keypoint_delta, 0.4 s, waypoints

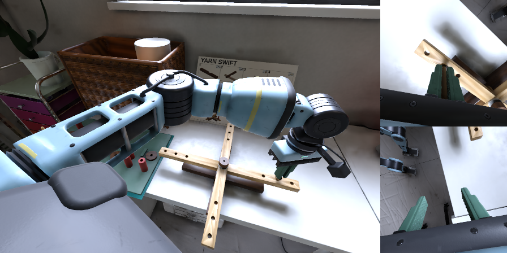R 414 328 88, -34 93 11, 31 0 95, 62. L 265 406 256, 0 100 -1, -99 0 -15, 8. Base. Head 39 41. Camera 509, 0 66 75, 100 0 0

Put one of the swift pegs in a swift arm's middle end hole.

R500500500500500500500500500 L500508500508501501492501499 B500500500 E497499
